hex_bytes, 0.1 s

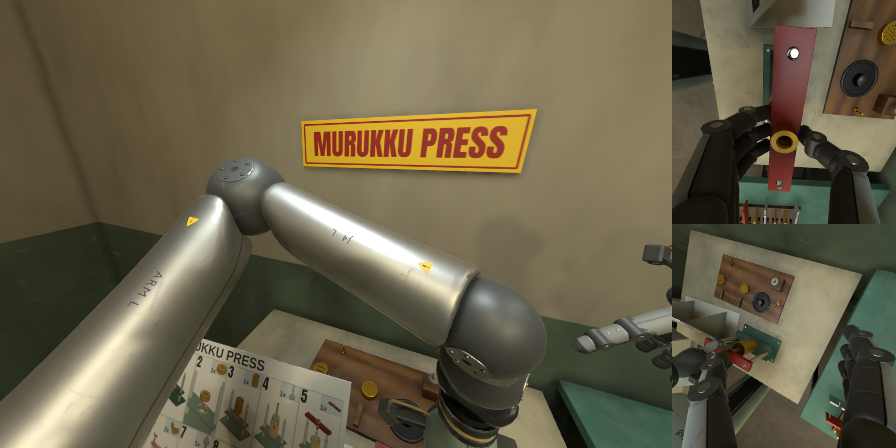R 407 271 237, -30 91 29, 95 29 7, 126, tips 0 -75 145, 23 74 147, 0 74 147, -23 74 147. L 147 440 172, 0 100 0, 37 0 93, 25, tips 0 23 144, 23 -20 146, 0 -20 146, -23 -21 146. Base. Head 22 19. Camera 1416, 0 32 95, 100 0 0

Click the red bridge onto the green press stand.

8008008008008008000008008008008008008008008008008008008008087FA843800800800EB6800800800800800800800800800800800800800800800800800
